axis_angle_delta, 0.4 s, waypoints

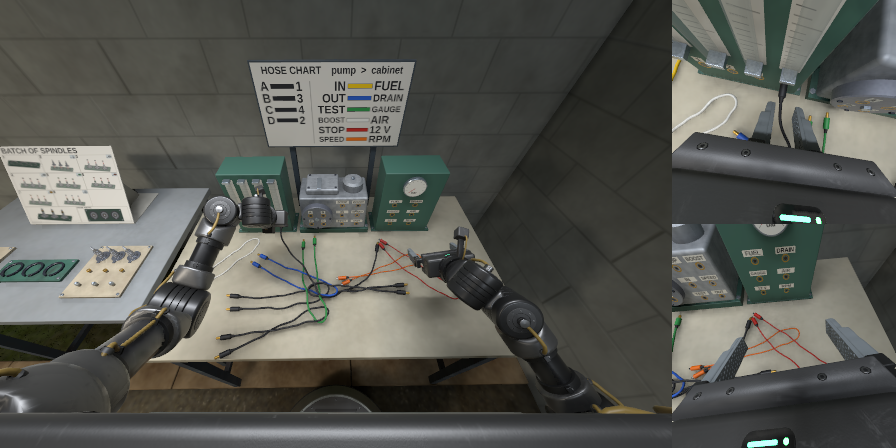R 504 -275 189, 81 -2 -58, 7 -99 14, 110. L 661 209 131, 57 1 -82, 1 -100 0, 25. Base. Head 0 48. Camera 129 0 717, 67 0 -74, 0 -100 0

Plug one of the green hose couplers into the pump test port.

right position: 0.0 0.0 0.0; rotation: -0.34 -0.77 -0.53 0.1
left position: -0.2 -11.7 -6.7; rotation: -0.09 0.14 0.99 2.4; gripper: 3.0
base: 0.0 0.0 0.0
